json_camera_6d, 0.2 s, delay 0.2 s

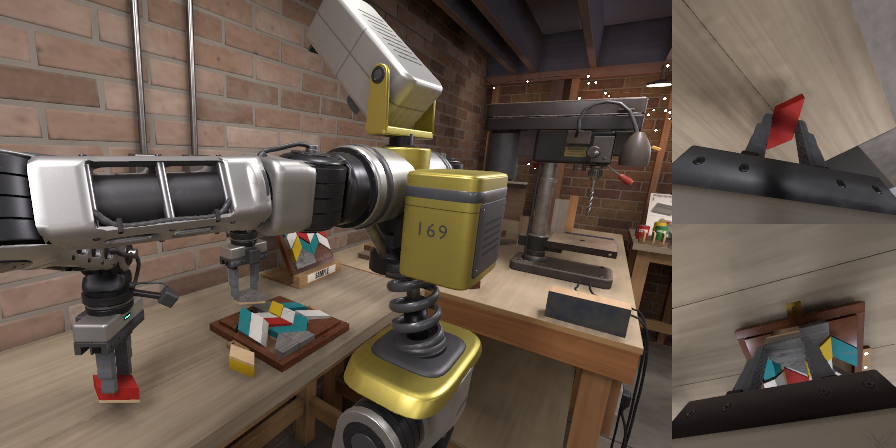R -234 165 889, -4 98 20, 61 -13 78, 49. L -358 249 568, -4 98 20, 6 21 -98, 33. Base. Camera 439, 4 -98 -20
{"right": {"position": [-0.234, 0.165, 0.889], "rotation": [-0.787, -0.158, 0.596, 0.615, -0.135, 0.777], "gripper": 0.049}, "left": {"position": [-0.358, 0.249, 0.568], "rotation": [0.997, 0.029, 0.069, 0.062, 0.206, -0.977], "gripper": 0.033}, "base": [0.000, 0.000, 0.000]}

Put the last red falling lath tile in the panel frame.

{"right": {"position": [-0.198, 0.140, 0.914], "rotation": [-0.787, -0.158, 0.596, 0.615, -0.134, 0.777], "gripper": 0.044}, "left": {"position": [-0.327, 0.197, 0.595], "rotation": [0.995, 0.027, 0.093, 0.085, 0.201, -0.976], "gripper": 0.028}, "base": [0.000, 0.000, 0.000]}
